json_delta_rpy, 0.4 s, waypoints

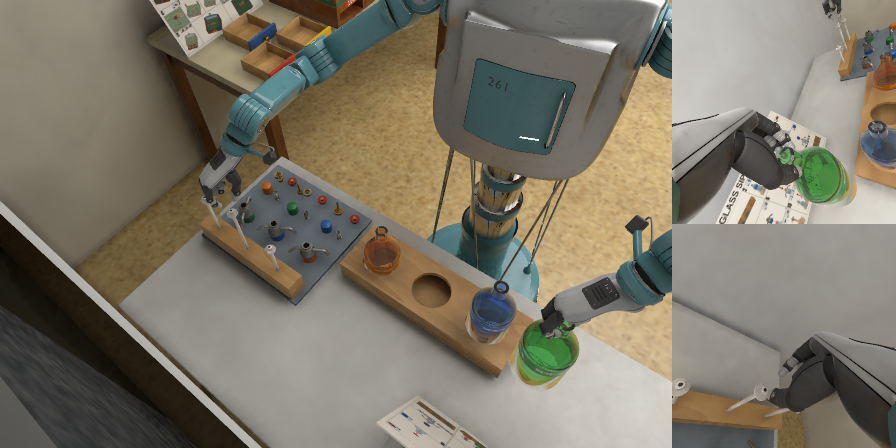R 534 -507 1022, 4 -3 -100, 85 -52 5, 12, tips 15 28 125, 15 66 126, 6 44 74. L 541 229 1122, 1 -1 -100, -68 73 -1, 21, tips 16 -26 124, 25 -62 126, 6 -62 125. Base. Camera 970 132 1896, -46 -35 -82, -50 86 -9

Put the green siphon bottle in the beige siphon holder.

{"right": {"position": {"x": -0.5, "y": 0.0, "z": 0.0}, "rotation": {"roll": 0.1, "pitch": -0.1, "yaw": 0.0}, "thumb": {"thumb_x": 0.1, "thumb_y": -0.2, "thumb_z": 0.1}, "index": {"index_x": -0.2, "index_y": 0.4, "index_z": 0.0}, "middle": {"middle_x": 0.1, "middle_y": -0.1, "middle_z": -0.4}}, "left": {"position": {"x": -21.6, "y": -148.1, "z": 20.9}, "rotation": {"roll": -0.1, "pitch": -0.1, "yaw": 0.0}, "grip": 0.07, "thumb": {"thumb_x": 3.1, "thumb_y": -27.1, "thumb_z": -9.1}, "index": {"index_x": -3.2, "index_y": 14.9, "index_z": -4.9}, "middle": {"middle_x": -0.2, "middle_y": 10.6, "middle_z": -5.3}}, "base": {"forward": -0.2, "left": -0.2, "turn_left": 0.0}}
